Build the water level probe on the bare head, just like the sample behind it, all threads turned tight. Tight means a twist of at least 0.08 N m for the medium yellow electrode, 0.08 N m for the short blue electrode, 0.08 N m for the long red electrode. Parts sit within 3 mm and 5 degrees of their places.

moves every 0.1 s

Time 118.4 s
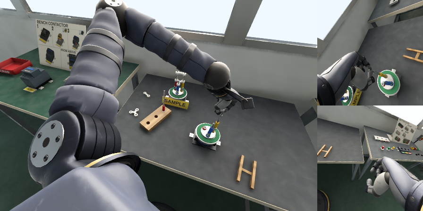C547 R624590203483597520576500565011t517528606i518566608m506543574r490540566l479539559e567503128 L564601335499600500408500460000t518463606i519447609m507455563r490458556l478458551e472525354 E550547

L500500499499538500500
L500500499499534500500
L500500499500531500500e493511503
L500500499500530500500e496523506
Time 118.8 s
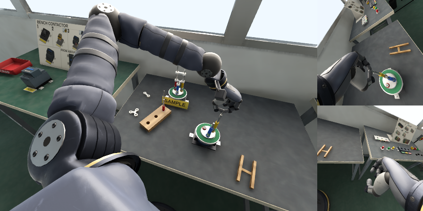C547 R624590203483597520576500565011t517528606i518566608m506543574r490540566l479539559e567503128 L564601335500600501401500511000t518463606i519448609m507455563r490458556l478458551e466529355 E550547

L500500499499532501500t501487492i503515489r500499499e499534508
L500500499499534501500t501488493i503513491e504537507
L500500499500536500500t501487492i503514489e512536505
L499500499500543500500t502485491i504516488r500499500
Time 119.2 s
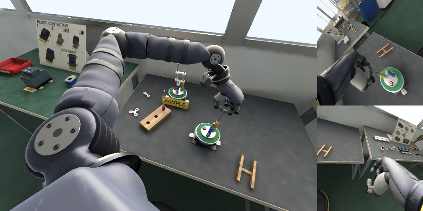C547 R624590203483597520576500565011t517528606i518566608m506543574r490540566l479539559e567503128 L565601334500600500420500560000t518463606i519447609m507455563r490457556l478458551e468544358 E550547

L499500499500550500500
L499500499500553500500i504517487
L499500499500554500500
L499500499501554500500
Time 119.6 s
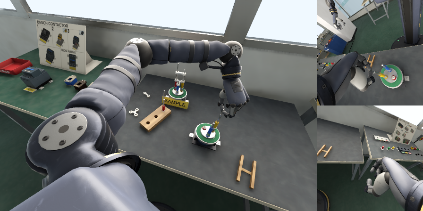C547 R624590203483597520576500565011t517528606i518566608m506543574r490540566l479539559e567503128 L565601334501600499479501598000t518463606i519447609m507455563r490457556l478458551e485551357 E550547

Re500500499 L498500499501554501500e549494486
L498500499501554501500
L498500500501554500500e540492483
L498500500501553500500e534478482
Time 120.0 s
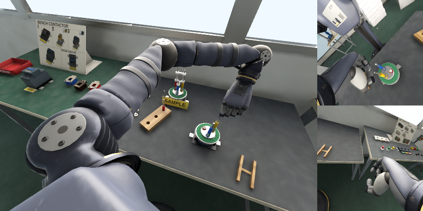C547 R624590203483597519576500565011t517528606i518566608m506543574r490540566l479539559e567503128 L564601333501600499565500576000t518463606i519447609m507455563r490457556l478458551e504549350 E550547

L498500500501549500500e528467482
L499500501501531500500
Le506490495
L500500501500502500500
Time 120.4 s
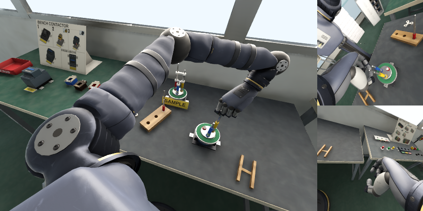C547 R624591203483597520576500565011t517528606i518566608m506543574r490540566l479539559e567503128 L564601333500600500589500546000t518463606i519447609m507455563r490457556l478458551e512540345 E550547

hold
hold
L500500501501492500500t501488493i503513491
L500499501501481500500t500496498i501505497
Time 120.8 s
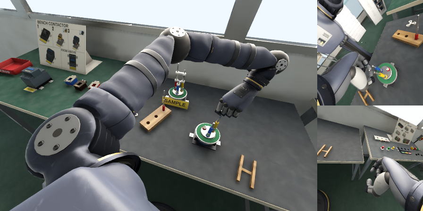C547 R624590203483597520576500565011t517528606i518566608m506543574r490540566l479539559e567503128 L564601333500600500585500553000t518463606i519447609m507455563r490457556l478458551e512540345 E550547

L501499501500467500500t500501500i500499500
L501500501500454499500t501502500i500498500e476501514
L501500502500448499500t501504501i500497500
L501499501500447499500t500504500i499496500
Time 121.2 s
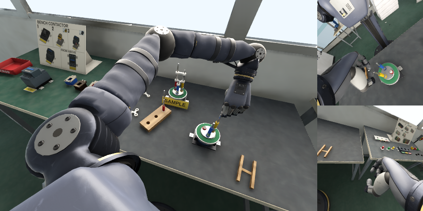C547 R624590203483597520576500565011t517528606i518566608m506543574r490540566l479539559e567503128 L565601334500600501531499595001t518466607i519444609m507455563r490457556l478458551e502541350 E550547

L501500501499447500500t500506501i499491499m500501505r500502503l501502502e456496515
L500500501499447500500t500502500m500500506r500503504l501503503
L500499501500447499500i500496499m500500506r500502507l500501504
L500499501500448499500m500500506l500501503e454490506
